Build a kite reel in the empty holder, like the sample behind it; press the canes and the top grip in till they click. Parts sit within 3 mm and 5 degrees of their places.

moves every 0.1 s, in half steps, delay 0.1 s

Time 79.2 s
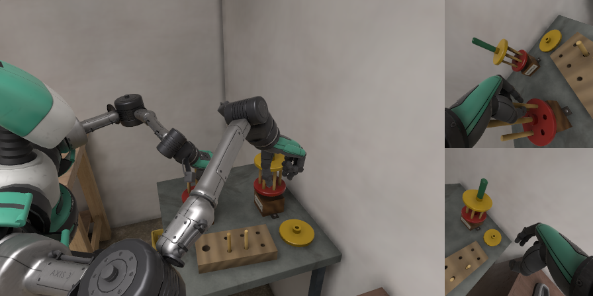C528 R531594386501600500584500554041t515519625i523574626m506575625r490540566l479539559e473572301 L485628430488594531407500464004t515469625i516445625m507456567r490460564l479461558e419582478

hold
hold
L502500501500500500500
hold
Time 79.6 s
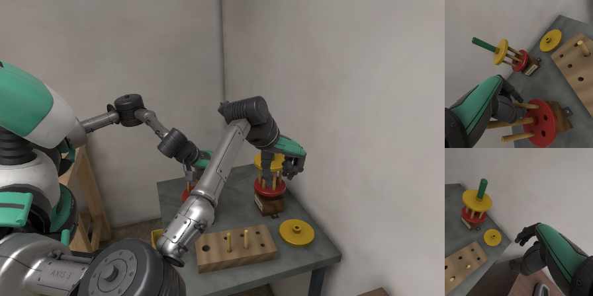C528 R531594386501600500584499554041t515519625i523574626m506575625r490540566l479539559e473572301 L485628430488595530407500464004t515469625i516445625m507456567r490460564l479461558e419582478

hold
hold
hold
hold
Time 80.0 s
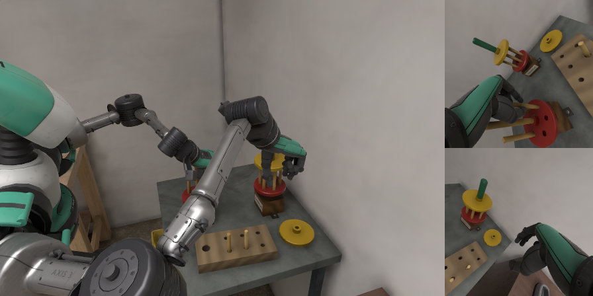C528 R531594386501600500584500554041t515519625i523574626m506575625r490540566l479539559e473572301 L485628430488595530407500464003t515469625i516445625m507456570r490460564l479461558e419582478

hold
hold
hold
hold
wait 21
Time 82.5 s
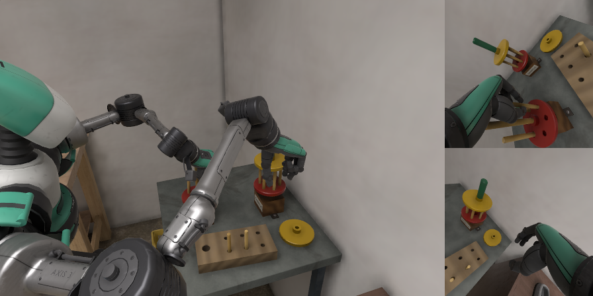C528 R531594386501600500584500554041t515519625i523574626m506575625r490540566l479539559e473572301 L485628430488595530407500464003t515468624i516445625m507456570r490460564l479461558e419582478

L499506502
L497504500t500497500i500499500r500500501l500500501
L497498500t500501500i499494500m499501504r500500502
L497490500t500502500i499491500l500500502
L497478500i499492500m500500504
L496466499t500502500
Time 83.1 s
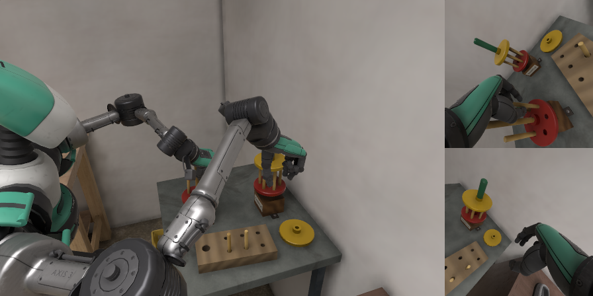C528 R531594386501600500584500554041t515519625i523574626m506575625r490540566l479539559e473572301 L485626430488594530407500464007t515470625i516439625m506457573r490460566l479461559e419581478

L494452498
L494448498500502500500
L498460493500506500500
L502482491502512501500
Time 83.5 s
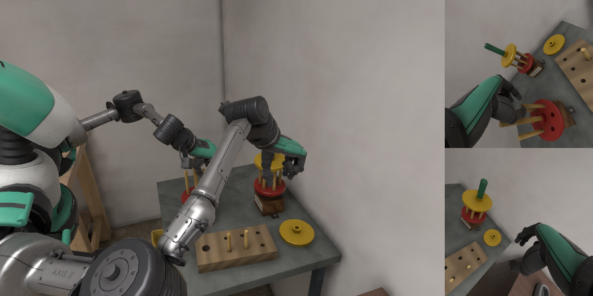C528 R531594386501600500584500554041t515519625i523574626m506575625r490540566l479539559e473572301 L484617430489595531406500466010t515471625i515436625m507456575r490460566l479461560e418578478

L506496487502516501500
L508502485500518500500
L509506481500518500500
L510508479500518500500e503498497
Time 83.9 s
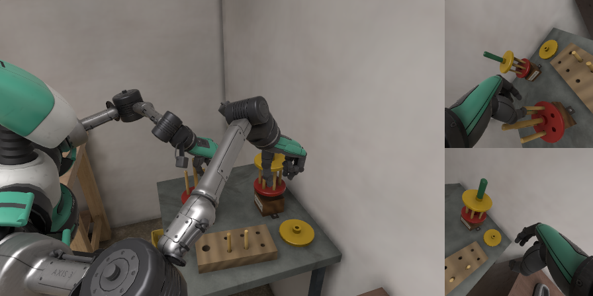C528 R531594386501600500584500554041t515519625i523574626m506575625r490540566l479539559e473572301 L486617427492594532403500477010t515471625i515436625m507456575r490460566l479461560e419578477

L514510478500518500500
L515510476500516500500
L517512475500516500500
L518514473500518500500
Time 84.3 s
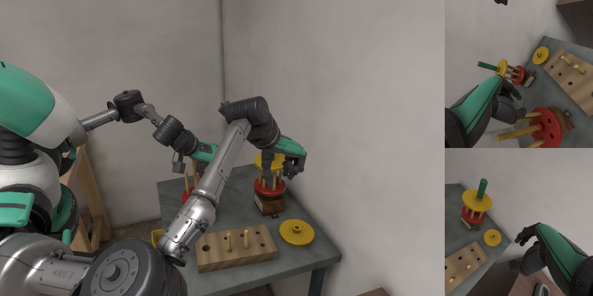C528 R531594386501600500584500554041t515519625i523574626m506575625r490540566l479539559e473572301 L489619422495594533401499489010t515471625i515436625m507456575r490460566l479461560e420578476

L521518470498518499500
L523520467498520499500
L527524460500522500500
L532526454500524500500
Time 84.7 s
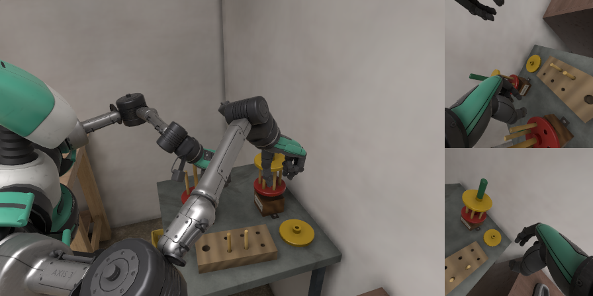C528 R531594386501600500584500554041t515519625i523574626m506575625r490540566l479539559e473572301 L494623415500594533400499503010t515471625i515436625m507456575r490460566l479461560e423581472

L536530449500526500500e519510472
L539532446500530497500
L535528451500528497500
L531528458500524500500
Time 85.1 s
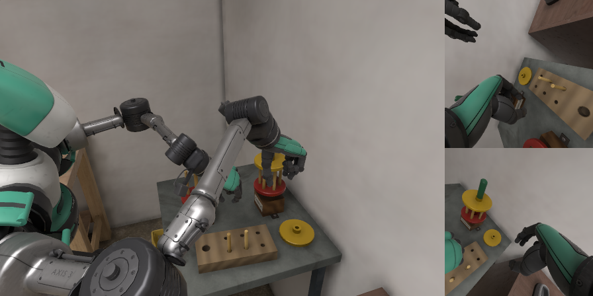C528 R531594386501600500584500554041t515519625i523574626m506575625r490540566l479539559e473572301 L501628406506594533402499520010t515471625i515436625m507456575r490460566l479461560e426582468

L527522466500522500500
L523520470498520499500
L518518473500518497500
L515516476500516497500
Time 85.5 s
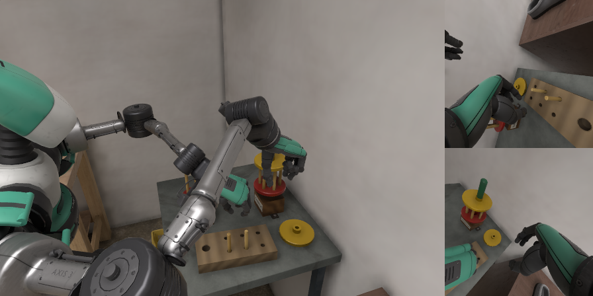C528 R531594386501600500584500554041t515519625i523574626m506575625r490540566l479539559e473572301 L507633398511594532406499535010t515471625i515436625m507456575r490460566l479461560e430586462

L516514479500516500500
L514514481500516500500
L513514482500518500500
L512512484498518499500
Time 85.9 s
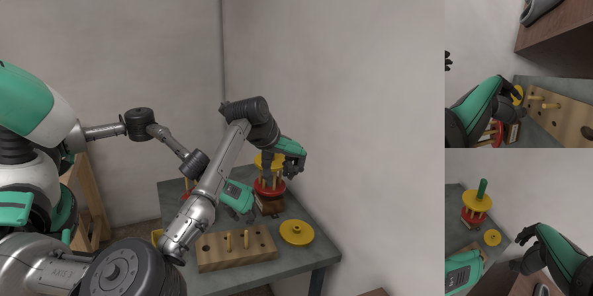C528 R531594386501600500584500554041t515519625i523574626m506575625r490540566l479539559e473572301 L510636394515594531411499546010t515471625i515436625m507456575r490460566l479461560e431588460

L512510486498516499500
L508508488500512500500
L504506493500508500500
Le500494500
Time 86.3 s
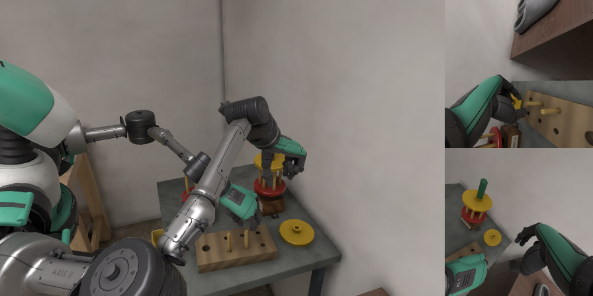C528 R531594386501600500584500554041t515519625i523574626m506575625r490540566l479539559e473572301 L512638391518594529415499553010t515471625i515436625m507456575r490460566l479461560e431590459

hold
hold
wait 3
L499498502
hold
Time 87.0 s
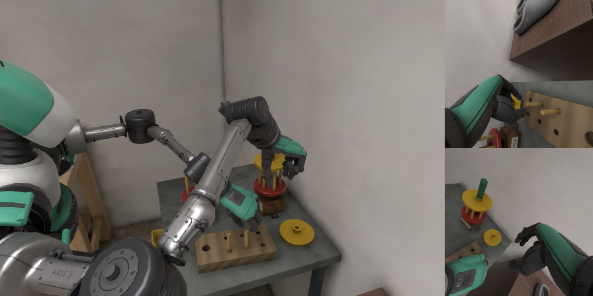C528 R531594386501600500584500554041t515519625i523574626m506575625r490540566l479539559e473572301 L512638391518594529416500554010t515471625i515436625m507456575r490460566l479461560e431589459

L499498502
hold
hold
L499510502
L499524502501500498500
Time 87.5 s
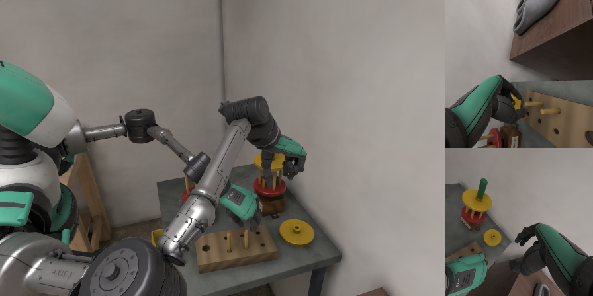C528 R531594386501600500584500554041t515519625i523574626m506575625r490540566l479539559e473572301 L512638391518594529416500554010t515471625i515436625m507456575r490460566l479461560e431589459

L499538502
L500542500t500496500i500503500
L500538500t500493500i500505500
L500528500
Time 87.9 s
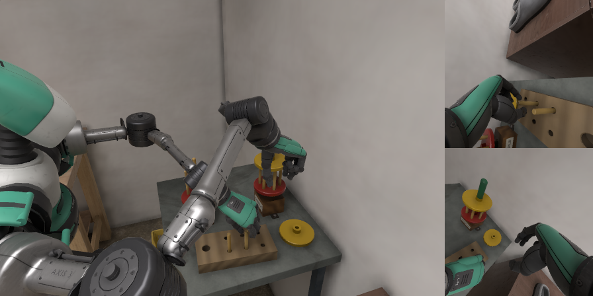C528 R531594386501600500584500554041t515519625i523574626m506575625r490540566l479539559e473572301 L511646392519594529416500554007t515469625i515438625m507456575r490460566l479461560e431592459

L498516499t501494500i501505500
Lt500495500i500505500
Lt500498500i500502500
Lt500497499i500503499m500500498r500500499l500500499
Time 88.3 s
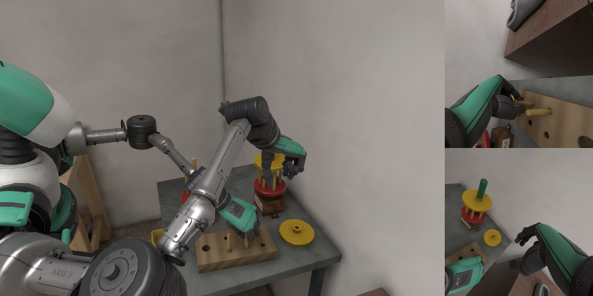C528 R531594386501600500584500554041t515519625i523574626m506575625r490540566l479539559e473572301 L511649392519594529416500554000t515463625i516442626m507456575r490460566l479461560e431594459

Lt501497498m500500497r500500498l500500498
hold
Lm500500498r500500498l501499498
hold
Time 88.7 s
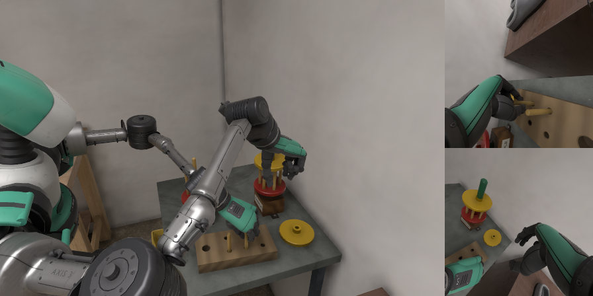C528 R531594386501600500584500554041t515519625i523574626m506575625r490540566l479539559e473572301 L511649392519594529416500554000t515464624i516442626m507456572r490460564l478461558e431594459

hold
L499484502
L499468502
L500450500
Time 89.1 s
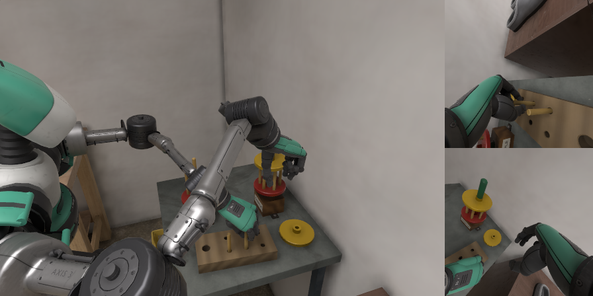C528 R531594386501600500584500554041t515519625i523574626m506575625r490540566l479539559e473572301 L511646392519594529416500554000t515464624i516442626m507456571r490460563l479460557e431593459

L496442502500498500500e499468507
L478442516500494500500e492466522
L461444532500492500500e480468541
L442448548500490500500
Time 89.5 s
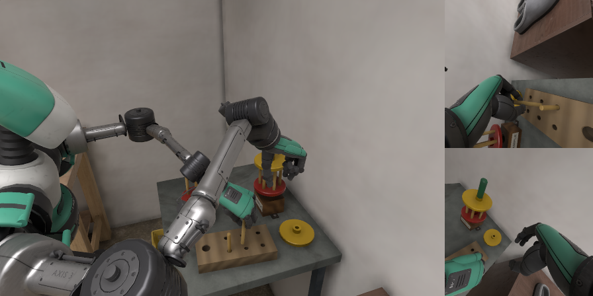C528 R531594386500600500584500554041t515519625i523574626m506575625r490540566l479539559e473572301 L508635395518594530414500552000t515464624i516442626m507456571r490460563l479460557e429587464

L430452559500490500500
L424458563499490502500
L422462565500492503500
L422468565502492501500e442480564
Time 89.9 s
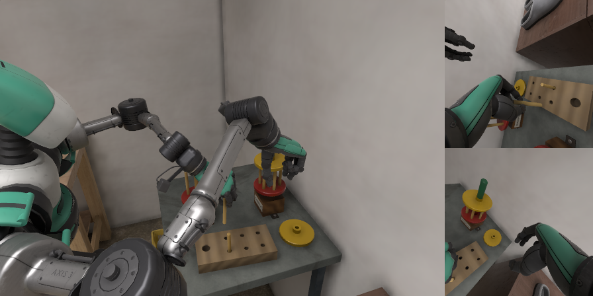C528 R531594386500600500584500554041t515519625i523574626m506575625r490540566l479539559e473572301 L493626407516594530411501546000t515464624i516442626m507456571r490460563l479460557e419584477

L422470565502490501500e437480560
L426476560500490503500e438484552
L433480556500490503500
L450490542502490501500
